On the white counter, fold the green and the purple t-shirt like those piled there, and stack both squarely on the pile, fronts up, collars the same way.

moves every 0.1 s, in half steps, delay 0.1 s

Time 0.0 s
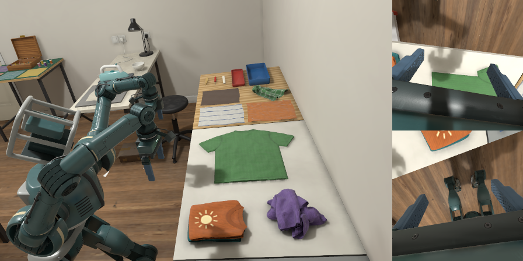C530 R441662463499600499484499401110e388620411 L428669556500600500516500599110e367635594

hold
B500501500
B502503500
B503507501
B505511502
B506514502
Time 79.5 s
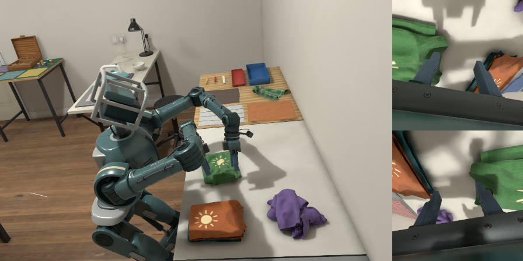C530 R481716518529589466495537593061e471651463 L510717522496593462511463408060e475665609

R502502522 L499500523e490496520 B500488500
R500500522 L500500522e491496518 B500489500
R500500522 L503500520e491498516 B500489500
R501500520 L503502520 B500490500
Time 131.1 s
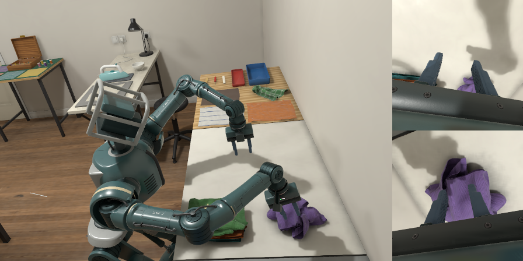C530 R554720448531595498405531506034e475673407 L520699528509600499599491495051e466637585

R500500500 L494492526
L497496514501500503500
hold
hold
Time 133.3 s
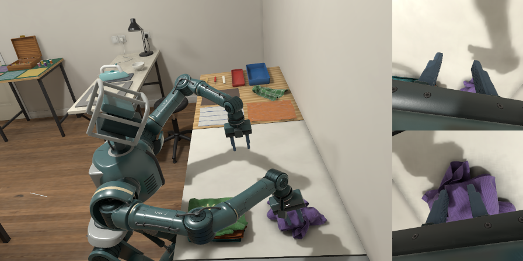C530 R557728448530595498405530505034e476677410 L520698531508600500600492495051e465638587

hold
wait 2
R500504500
R500508500500500500496
hold
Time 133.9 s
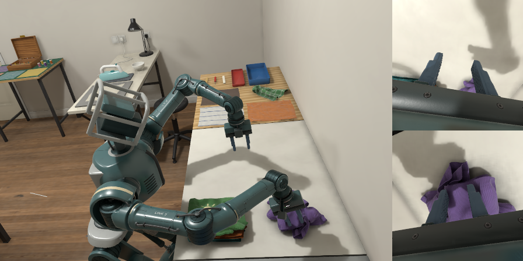C530 R557729448530595498405531505034e476678409 L519698531508600499600492495051e465638587

R502504501500500500495
R503502499
R503502499500500500497
R503502499
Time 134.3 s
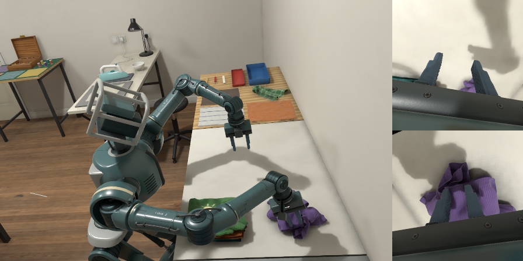C530 R557730448530595498405530505023e476678410 L520698531508600499600492495051e465638587

R504502501500500500496
R504502501
R504502500500500500497
R504500500
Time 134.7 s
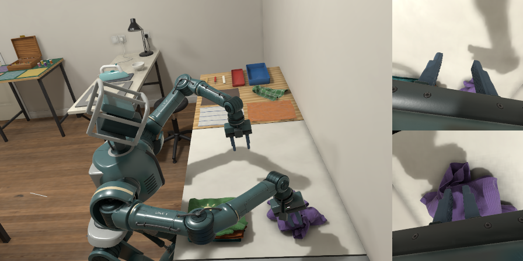C530 R558730448530595498405530505016e477678411 L520698531508600499600492495051e465638587

R504500500501500498496
R504500500
R504502500500500500494
R504500500499500502494
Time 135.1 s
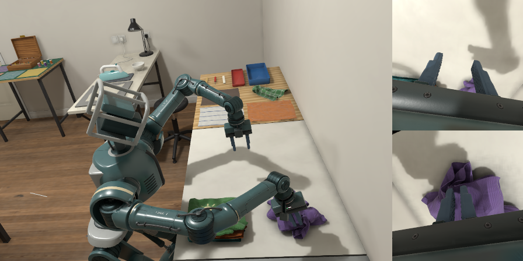C530 R559730448531595498405531505007e477678411 L519698531508600500600492495051e465638587

R504500500
hold
hold
hold
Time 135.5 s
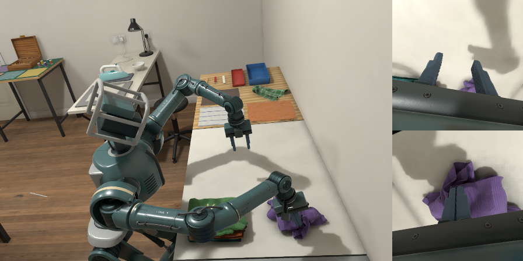C530 R560730448530595498405530505000e477678412 L519698531508600500600492495051e465638587

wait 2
R500486500
R497472501
R496462500
R494462500500500500514
R494468500
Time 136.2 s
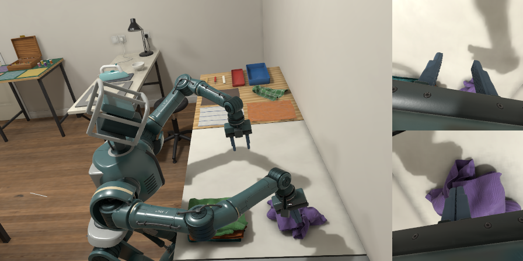C530 R559725448531595498405531505001e477675412 L519698531508600499600492495051e465638587

R492476499500500500523
R491480496
R491482496500500500519
R491484496
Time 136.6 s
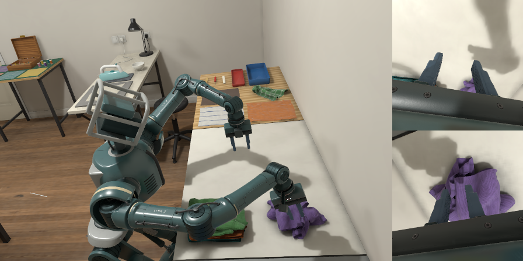C530 R557719448531595498405531505033e476673410 L520698531508600499600492495051e465638587

R493488497500500500519
R492490499
R494492498
hold
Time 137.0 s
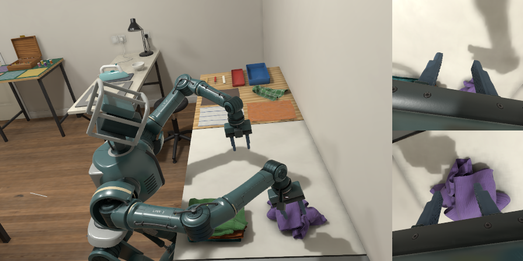C530 R556717447531595498405531505056e475672408 L520698531508600499600492495051e465638587

R500498500
hold
hold
R490506503500500506500
R481512505501500513500
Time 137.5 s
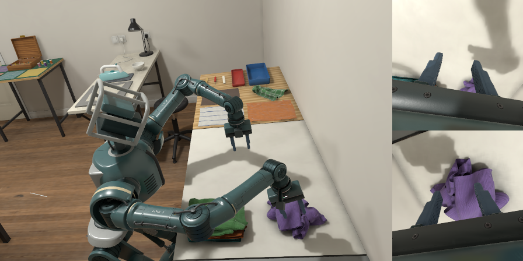C530 R555717447529596498405529505056e475672408 L519698531508600500600492495051e465638587

R471516508502500518500
R466518510500500522500
R465522512499500523500
R468524511502500522500
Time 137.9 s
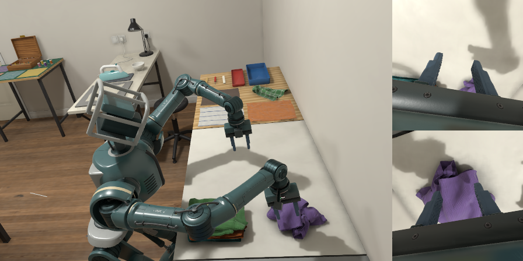C530 R548721449515599499401515506056e476673411 L519698531508600500600492495051e465638587

R474526507502500518500
R481528503502500512500
R490532503500500506500
R496536500
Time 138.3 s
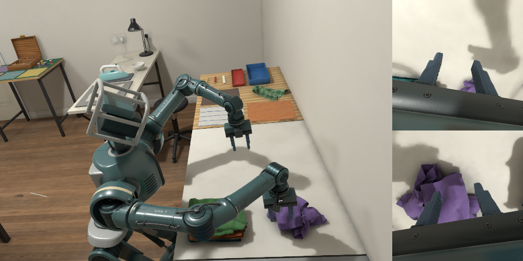C530 R544726450505600500400505506056e477676411 L519698531508600500600492495051e465638587

R497542501
R500546500
R501540498
R500532500
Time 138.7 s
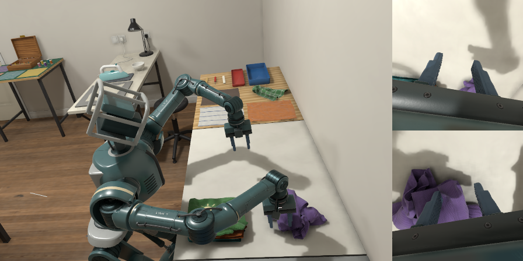C530 R544735450505600499400505506056e477680411 L520698531508600500600492495051e465638587

R500516500
hold
hold
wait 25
R500502500500500500493
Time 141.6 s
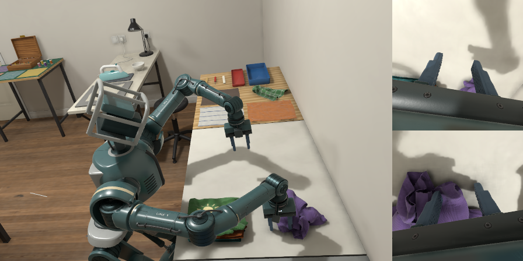C530 R544737450506600499400506506056e477681411 L519698531508600499600492495051e465638587

R503502499500500500488
hold
R503504499501500503495
R503504499
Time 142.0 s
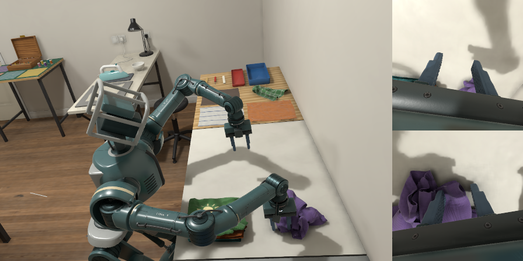C530 R544737450506600500400506506040e477681411 L519698531508600499600492495051e465638587

R504504500499500502495
R504504500
R504504500500500500493
R504504500
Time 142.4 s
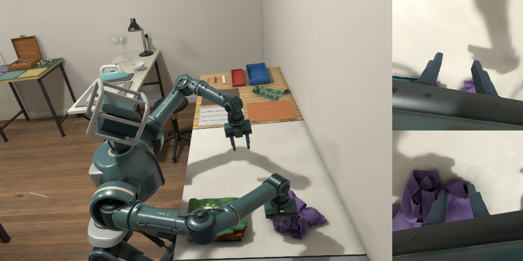C530 R545737450506600500400506506029e477681412 L519698531508600499600492495051e465638587

R504504500499500502496
R506504500
R506504500499500502494
R506504500
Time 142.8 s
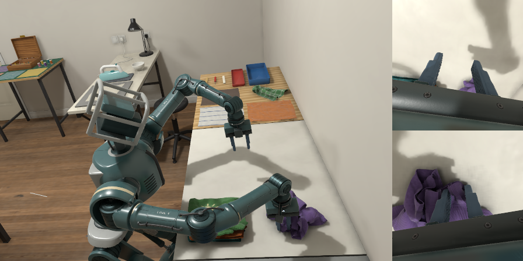C530 R547737450505600500400505506020e478681414 L519698531508600499600492495051e465638587

R504506500500498500494
R506506500
R506506500500500500492
R506506500499500502493
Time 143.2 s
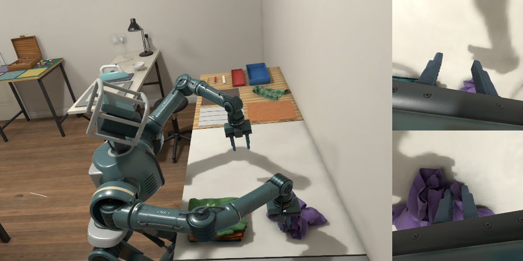C530 R548737450506600500400506506009e478681415 L519698531508600499600492495051e465638587

R507506499
R504506500500500500500
hold
hold
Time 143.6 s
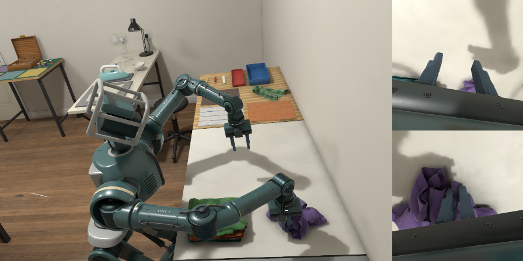C530 R549737450506600500400506506009e479681416 L519698531508600500600492495051e465638587

hold
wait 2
R501490503 L499500504
R501472507500500496500 L498498506
R504454512500500494500 L496496509e492492503
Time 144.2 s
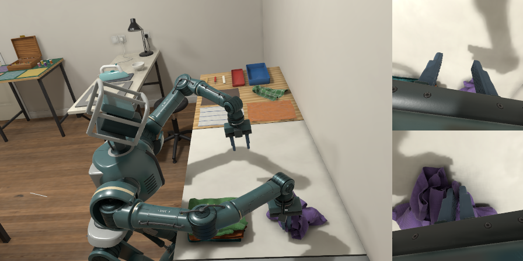C530 R549735451507600500400507506008e478680416 L519698532508600500600492495051e464638588

R504444512499500493500 L494494509
R503434514499500491500 L494494510
R502432516499500491500 L493496512
R502430516500500489500 L493496512
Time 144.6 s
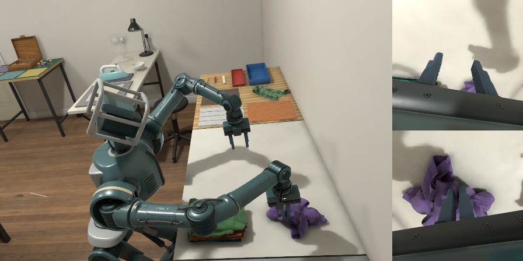C530 R550721453513599499401513506008e478673416 L518696534508600499600492495051e462637590

R502432516500500489500 L491494512501500503500
R500434515500500489500 L490494513
R500436515501500487500 L492492514
R500434517500500485500 L491494516
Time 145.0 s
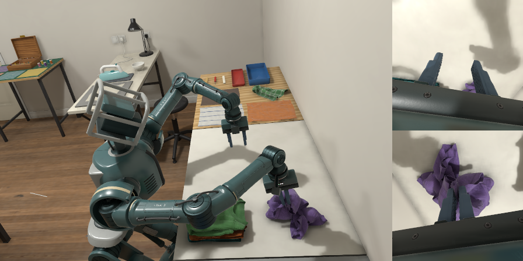C530 R550707457521598499402521506008e477666416 L516695537507600500600493495051e461637592

R500432517498500484500 L490494515
R501432520498500482500 L490494515499500502500
R500432522499500480500 L489492517499500502503
R499432519499500480500 L489492517
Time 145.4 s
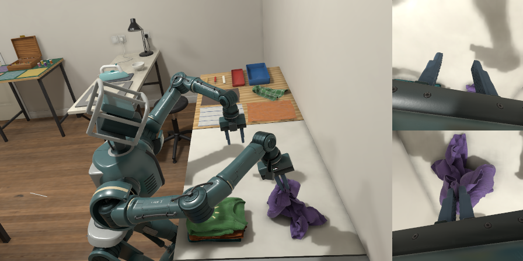C530 R550693461534594498406534505008e475660416 L514694540506600500600494495053e459637595

R499430519499500480500 L489492517501500503500
R500432522500500478500 L489492517
R500432522500500478500 L489492517
R499432519498500478500 L488492519
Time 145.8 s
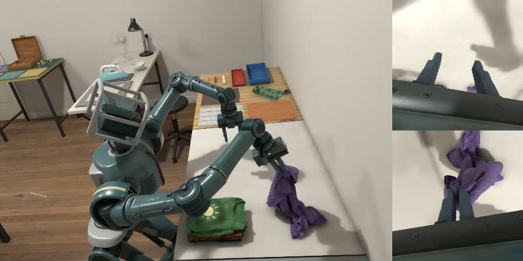C530 R550678465548588497412548505008e473653416 L512692544505600500600495495054e456638598

R499432519497500480500 L488492519499500502500
R500434517499500480500 L488492519e485498511
R498434516499500480500 L488492519
R497434514499500480500 L488490519
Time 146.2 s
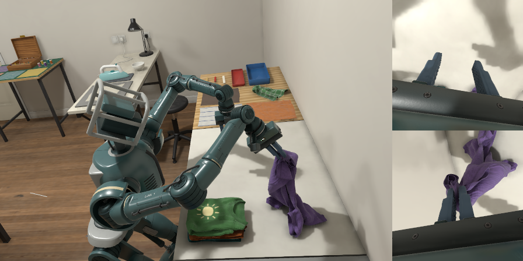C530 R550664469560580496420560505008e471647418 L509690548505600500600495495054e453638601

R496434516499500480500 L488492519501500503500
R497432514499500480500 L488492519
R497428514499500480500 L488492519499500502503
R495426513499500480500 L488492519499500502500
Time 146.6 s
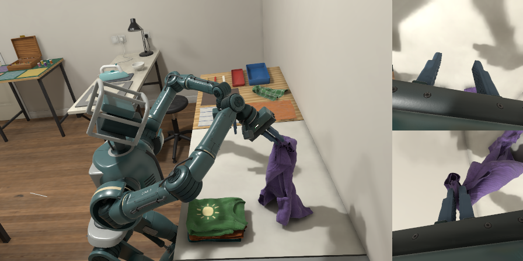C530 R549650472571570496430571504008e468641420 L507688552503600500600497495057e450639604

R492426514499500480500 L489492517
R493428512500500478500 L489492517
R490428513500500478500 L489492517501500503500
R490428513497500480500 L491492518
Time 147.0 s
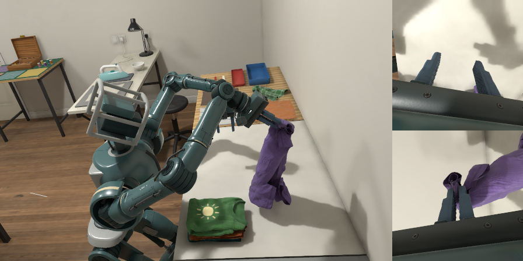C530 R548634475581559495441581504008e465636422 L504687556502600500600498495057e448640606

R491430512497500480500 L491492516
R491434512499500480500 L490494515
R492436510500500483500 L490494513
R494440510500500483500 L490494515
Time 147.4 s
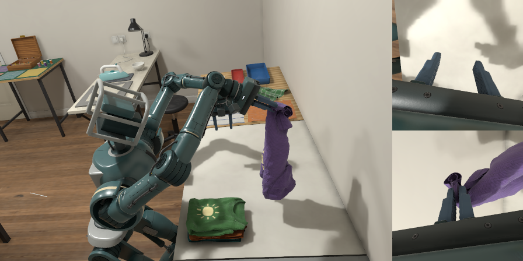C530 R546620477588547495453588503007e462631425 L502685559502600500600498495057e446641609

R494444510500500485500 L492494514499500502500e489498506
R493450508499500487500 L493494512
R493456506499500487500 L493494512
R495466507498500488500 L491496512501500503500
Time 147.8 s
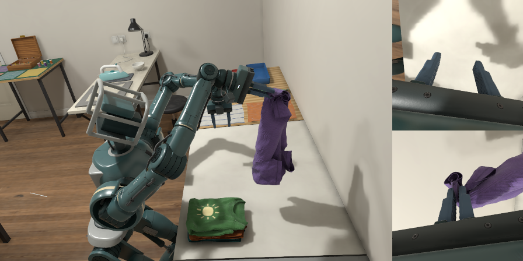C530 R545609479592538495462593502007e460627428 L501684562501600500600499495057e443641610

R496472505499500491500 L494496510501500503503
R497484501 L494494509
L494496509
L495496507
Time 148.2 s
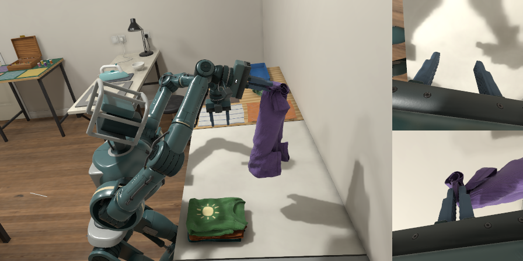C530 R544605479594534494466594502007e459626429 L499683564500600500600500495060e442642611

L498498506
hold
L499500502
hold
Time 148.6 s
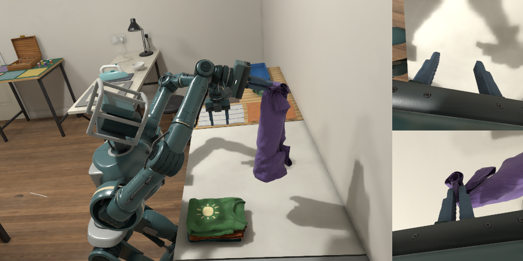C530 R544605480594534494466594502007e459626429 L499683565500600500600500495060e442642612

hold
hold
hold
hold
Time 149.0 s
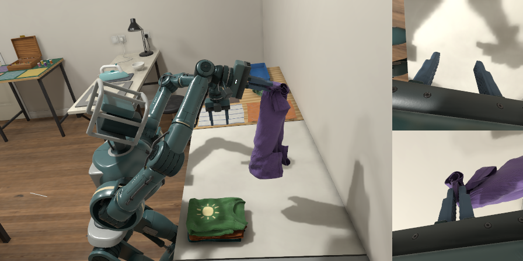C530 R544605480594534494466594502007e459626428 L499683565500600500600500495060e442642612

hold
hold
hold
hold
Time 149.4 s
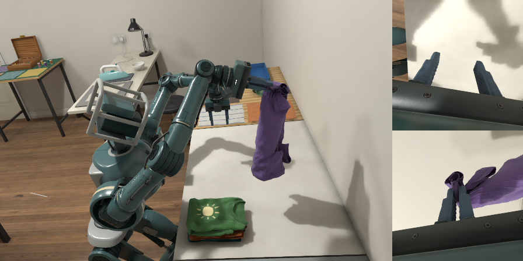C530 R544605479594534494466594502007e459626428 L499683565500600500600500495060e442642612

hold
hold
hold
hold
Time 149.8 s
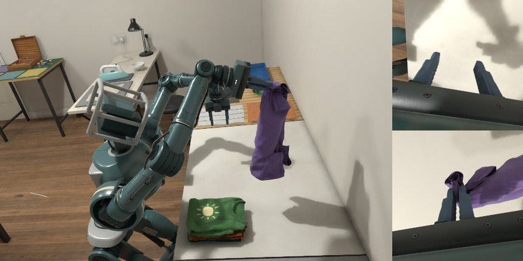C530 R544605479594534494466594502007e459626428 L499683565500600500600500495060e442642612

hold
hold
hold
hold
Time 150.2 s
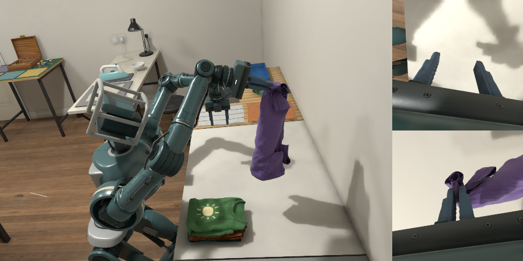C530 R544605479594534494466594502007e459626428 L499683565500600500600500495060e442642612

hold
hold
hold
hold
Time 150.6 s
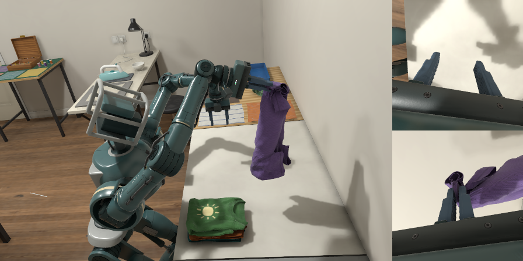C530 R544605480594534494466594502007e459626428 L499683565500600500600500495060e442642612

hold
hold
hold
hold
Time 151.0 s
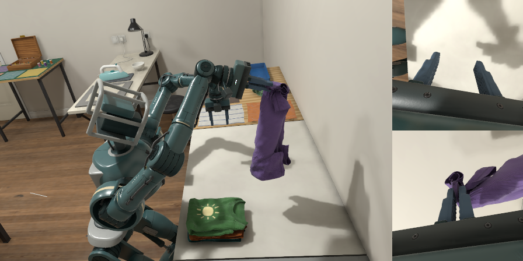C530 R544605480594534494466594502007e459626428 L499683565500600500600500495060e442642612

hold
hold
hold
B500501500
R501500498
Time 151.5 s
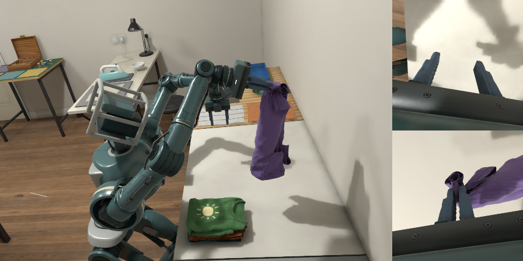C530 R544605480594534494466594502007e459626429 L499683565500600500600500495060e442642612

R500500496 B500502500
R500500494 B500503500
R501500492 B500504500
R500500494 B500504500
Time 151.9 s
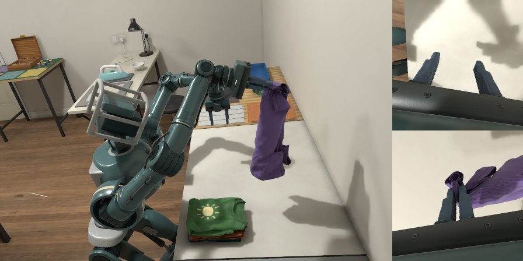C530 R544605480594534494466594502007e459627429 L499683566500600500600500495060e442642613

R499500491 B500505500
R498500488 B500506500
R498500488 B500506500
R499498487 B500507500
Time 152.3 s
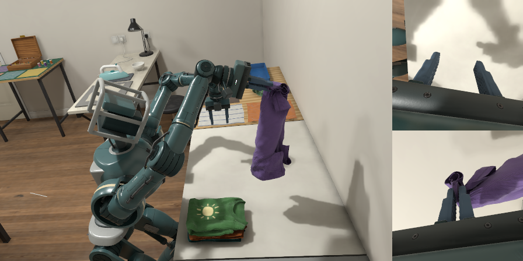C530 R544605480594534495466594502007e459627429 L499683569500600500600500495060e442642615

R500498483 B500507500
R500500485 B499508500
R500500483 B499509500
R499500480 B500509500
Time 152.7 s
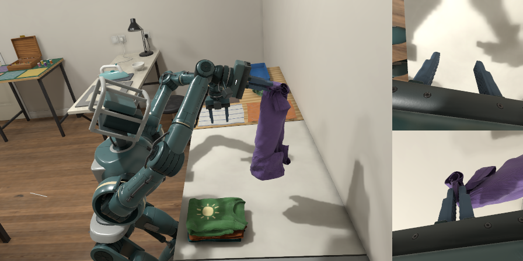C530 R544605479594534494466594502007e458627429 L499683572500600500600500495060e442642619

R498500482 B500510501
R500500478 B500510501
R498498478 B500511500
R498500478 B500511500
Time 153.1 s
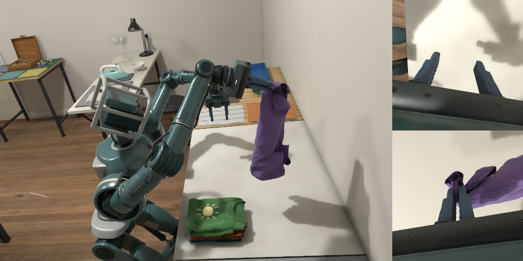C530 R544605480594534495466594502007e458628430 L499683576500600500600500495060e442642623

R501500475 B500512500
R499500476 B500513500
R498500473 B500514500
R500500474 B500514500
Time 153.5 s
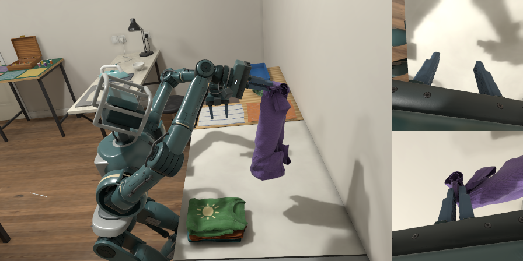C530 R544605480594534495466594502007e458629431 L499683582500600500600500495060e442642629

R500498474 B500514500
R498498471 B499514500
R499500470 B499515500
R497500469 B500515500
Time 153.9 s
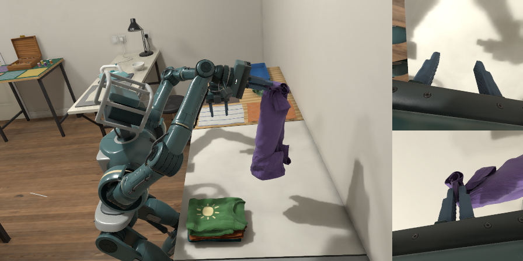C530 R544605480594534495466594502007e457630433 L500683588500600500600500495060e442642635

R499500470 B500515501
R499500470 B500516501
R498498467 B500516500
R498498467 B500517500
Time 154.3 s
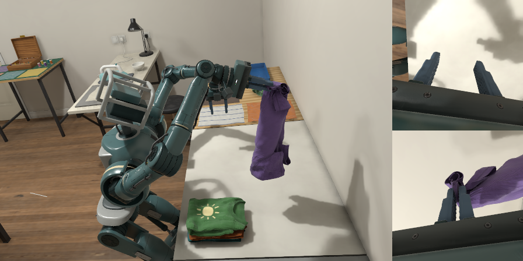C530 R544605480594534495466594502007e456631435 L500683595500600500600500495060e443642641

R500500468 B499517500
R499500465e485504477 B499517500
R496500466 B500517500
R497500464 B500517501
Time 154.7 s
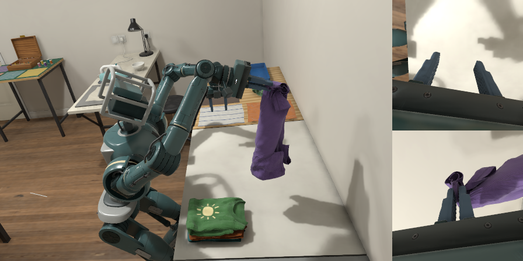C530 R544605480594534495466594502007e454633438 L500683602500600500600500495060e443642649

R501500464 B500518501
R499500465 B500518500
R497498464 B500518500
R500500463 B500518500
